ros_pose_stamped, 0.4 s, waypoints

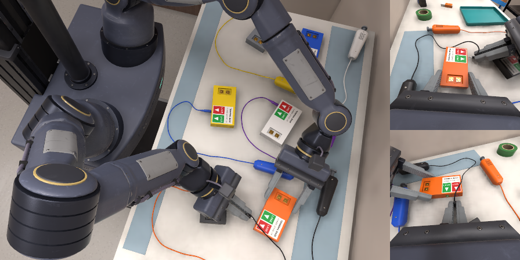R 484 -241 817, 75 -18 -63, -23 -97 0, 6. L 562 -188 820, -17 -76 -63, -98 22 0, 59. Base. Camera 398 -372 1626, -9 34 -94, 96 28 1
right_pose: {position: {x: 0.4835, y: -0.2411, z: 0.8170}, orientation: {x: 0.898, y: -0.103, z: 0.425, w: 0.050}}
right_gripper: {position: 0.0058}
left_pose: {position: {x: 0.5618, y: -0.1884, z: 0.8204}, orientation: {x: 0.563, y: -0.706, z: 0.269, w: 0.335}}
left_gripper: {position: 0.0593}
base: {forward: 0.0000, left: 0.0000, turn_left: 0.000}

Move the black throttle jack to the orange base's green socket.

right_pose: {position: {x: 0.4902, y: -0.2239, z: 0.8169}, orientation: {x: 0.898, y: -0.103, z: 0.425, w: 0.050}}
right_gripper: {position: 0.0000}
left_pose: {position: {x: 0.5617, y: -0.1884, z: 0.8205}, orientation: {x: 0.563, y: -0.706, z: 0.270, w: 0.335}}
left_gripper: {position: 0.0496}
